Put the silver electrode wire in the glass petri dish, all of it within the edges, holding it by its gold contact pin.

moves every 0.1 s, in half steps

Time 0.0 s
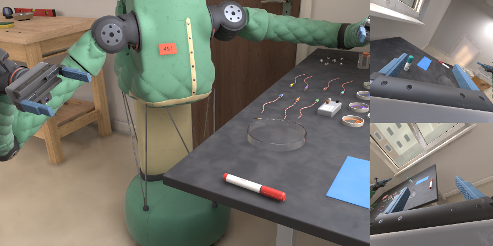C524 R439562429588507452452529417110e335641531 L627558481462507408410473535110e673588651

R499498502 L499498502
R507498508499500502500 L499496502
R523496517499498506500
R543496526501496512500
R558498536502494514494
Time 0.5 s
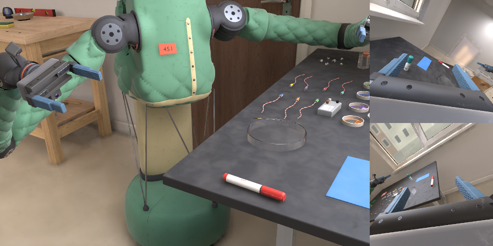C524 R446562433588513454452527416110e333637529 L627558481462507408410473535110e674588651

R569500545501492516500
R581500553502492519487
R586502557502492521500
R588504558502492521490e517458440
R588506558502490521500e534470432
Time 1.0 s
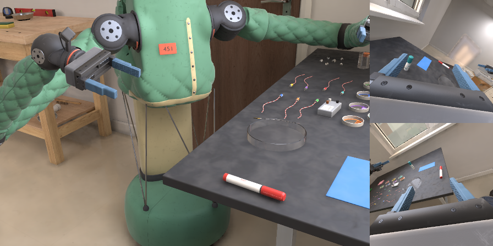C524 R469564447587529461454520413086e332625518 L627558481462507408410473535110e674588651

R588508558502490521488
R584510556502492519500
R585510559502492519488
R584512556502492521500
R582514556502492521489
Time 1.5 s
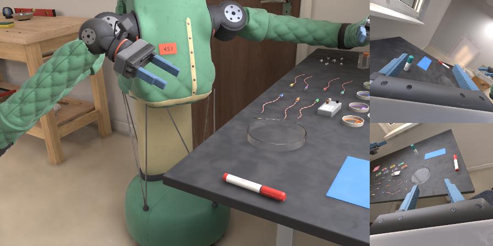C524 R492568462583546468458513410052e347620498 L627558481462507408410473535110e674588651

R584516556502490521500
R582520556502490519491
R582522556502492521500
R580524555503492521493
R579528554503490521500
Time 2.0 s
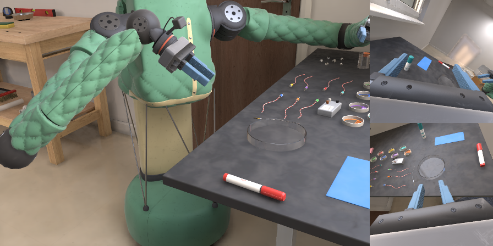C524 R516575476574562475463507407035e374618479 L628558481462507408410473535110e674588651

R578532551502490521500
R577536549501492522500
R579542549502490525500
R574548545503490526500
R570554543503490526500
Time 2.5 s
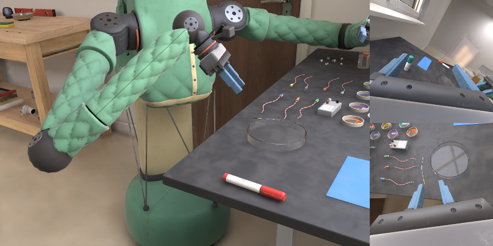C524 R538587489560578483471501404035e404615468 L628558481462507408410473535110e674588651

R561552535503490521500
R548548524502494514500
R535540516501498507500
R522528510 L495496502
R510514502
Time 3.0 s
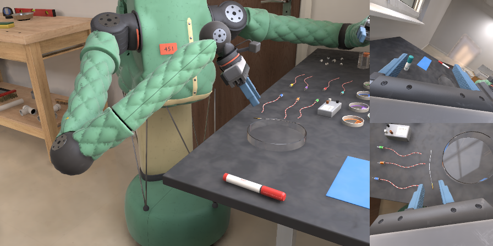C524 R549598494553584486474500403035e418617467 L627558481462507408410473535110e674587651

R502504501
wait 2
R497498501 L497496501
hold
L497496501
R495496502
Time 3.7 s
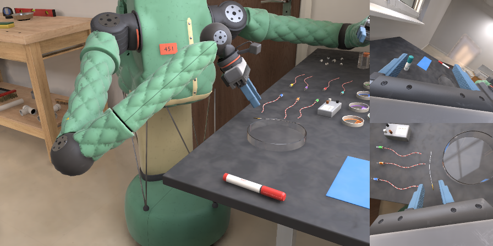C524 R549599494553584486474500403035e418618467 L627558481462507408410473535110e674587651

hold
hold
R499498502500500500492
R502506501
R507518499498498499491
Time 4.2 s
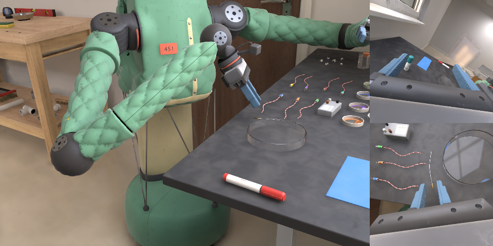C524 R549600494553584486474500403020e418618468 L627558481462507408410473535110e674587651

R509532500
R509538500500500500500
R506534501
R502526501
R500516500
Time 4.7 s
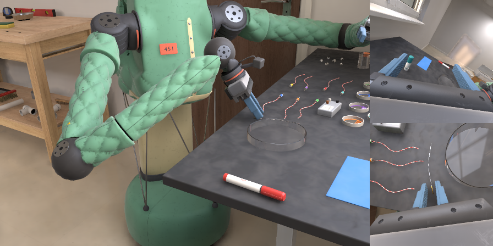C524 R551609494553584486475500403020e417623470 L627558481462507408410473535110e674587651

R497508501
R497504501
hold
hold
R497502501499500502480
hold
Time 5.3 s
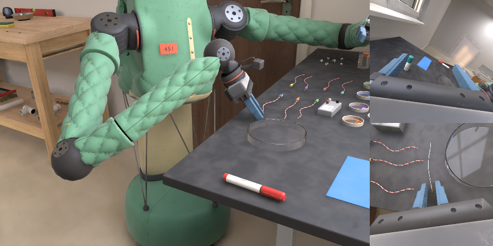C524 R551610494553584486475500403020e416624470 L627558481462507408410473535110e674588651

hold
hold
hold
hold
R498490499
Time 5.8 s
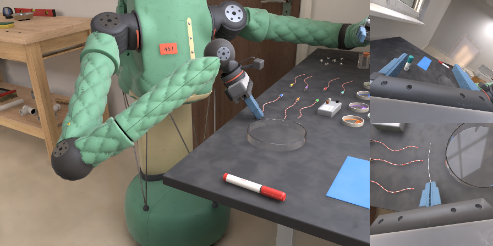C524 R551610494553584486475500403001e417624470 L627558481462507408410473535110e674588651

R496476498
R495458491
R491448481501500503500
R483448461502500505500
R477452441501502507500e489470486
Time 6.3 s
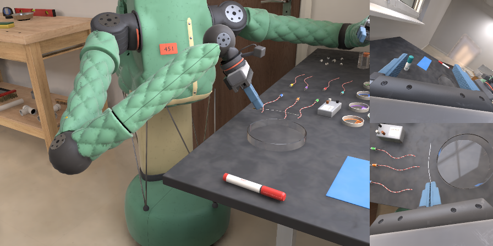C524 R549599487550585486475500403001e417617467 L627558481462507408410473535110e674587651

R474466428501502507500
R473482424501500507500
R476494432502500505500
R480504447
R486506463499502502500
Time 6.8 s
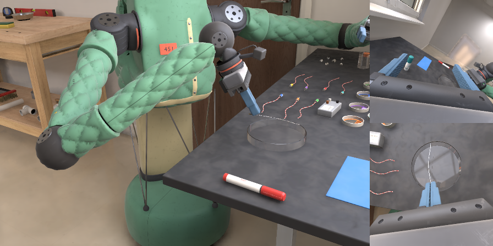C524 R543597469546588488474500403001e411611466 L627558481462507408410473535110e674587651

R491508476
R494504489
hold
R497498501500500500500
R497498501
hold
R498506499
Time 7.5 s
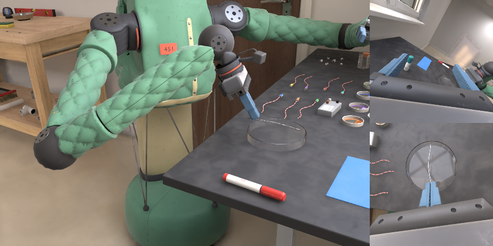C524 R543598467545588487474499404001e409611466 L627558481462507408410473535110e674587651

R501518498501500498500
R503524499500500496500
R505524498499500493500
R505522498499500493500
R503524499499500493500
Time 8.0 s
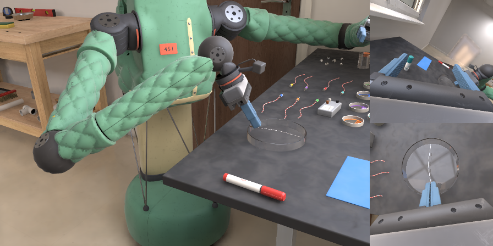C524 R544604466549586487474500404001e407616468 L627558481462507408410473535110e674587651

R500520500496500494500
R500516500498500495500
R500512500500500496500
R499508502
hold
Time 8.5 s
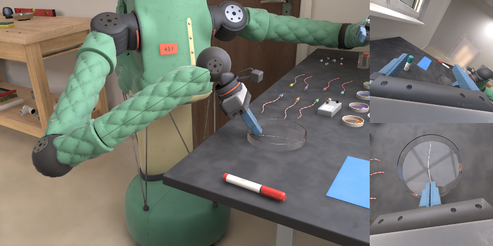C524 R545609466552584486474500404001e404620470 L627558481462507408410473535110e674587651

R497498501498500499500
hold
hold
R497498501500500500510
R497498501500500500508
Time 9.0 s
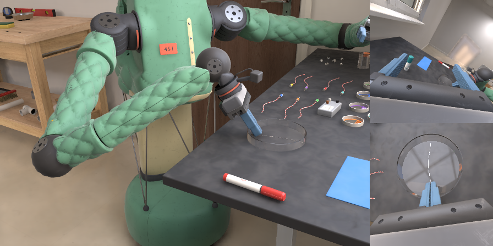C524 R545609466552584486474500404002e404620471 L627558481462507408410473535110e674587651

hold
hold
R497490501
R497480501
R495464502500500500506
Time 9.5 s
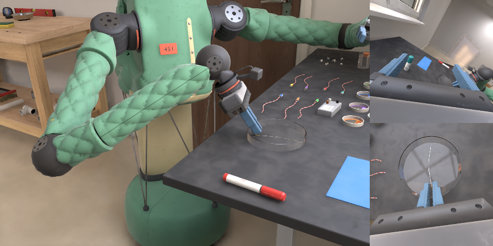C524 R544607466552584486474500404008e404620470 L627558481462507408410473535110e674587651

R489448504
R480434506500500500540
R465422510500500500540
R455422512500500500540
R452436513500500500526
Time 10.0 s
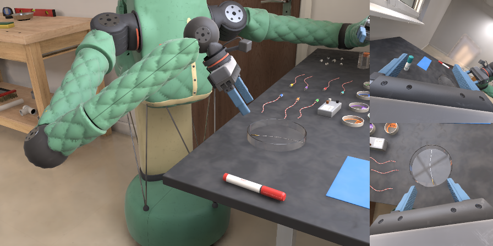C524 R536589468552584485474500404080e403610466 L627558481462507408410473535110e674587651

R457452513
R464466512
R477480507
R490490502
R496496500
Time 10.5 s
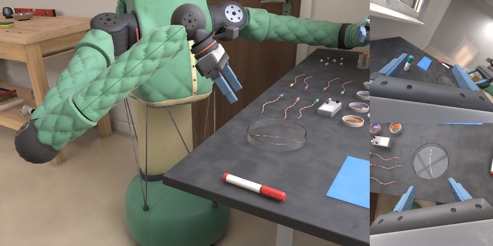C524 R530583469552584485474500404080e398606466 L627558481462507408410473535110e674588651

hold
hold
hold
hold
hold
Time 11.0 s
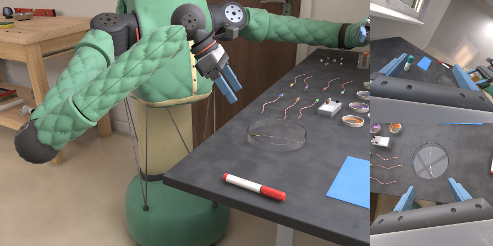C524 R530583469552584486474500404080e398606466 L627558481462507408410473535110e674587651

hold
hold
hold
hold
hold
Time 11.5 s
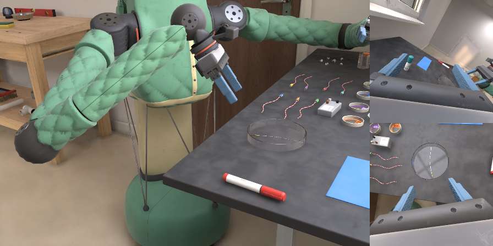C524 R530583469552584486474500404080e398606466 L627558481462507408410473535110e674587651

done
